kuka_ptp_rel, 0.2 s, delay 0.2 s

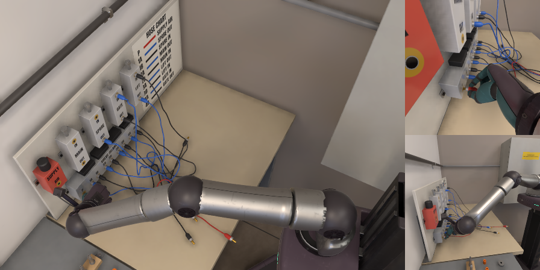R joints -11 84 5 36 119 -70 -18, 783 -16 70, 55 -22 -81, -36 -93 1, 0, tips 12 38 124, 15 59 127, 6 45 63, -10 43 56, -22 42 51. Torso joints 790. Base. Camera 245 507 1280, 16 -57 -80, -96 -27 0

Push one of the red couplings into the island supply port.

PTP_REL {A1 0.00, A2 0.03, A3 0.01, A4 -0.05, A5 0.00, A6 -0.01, A7 -0.02}
